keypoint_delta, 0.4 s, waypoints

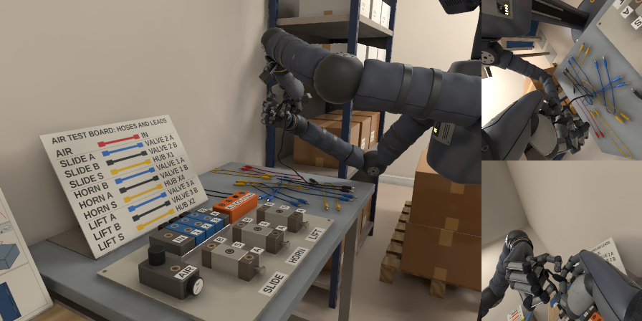R 110 129 1070, -2 -6 -100, -90 -44 5, 0, tips 15 37 104, 19 57 109, 7 45 62, -10 43 56, -22 42 51. L 120 120 1091, -29 65 70, -89 -45 5, 13, tips 17 -27 106, 17 -67 107, 6 -44 74, -10 -41 66, -22 -39 59. Base. Camera 1251, 0 25 97, 100 0 0

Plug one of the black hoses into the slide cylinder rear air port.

R500500500t505519489i504479485m500500500r500499500l500500500 L500500503495498499503503499t500501500i500500501m500500499r500500500l500500500 B500500500
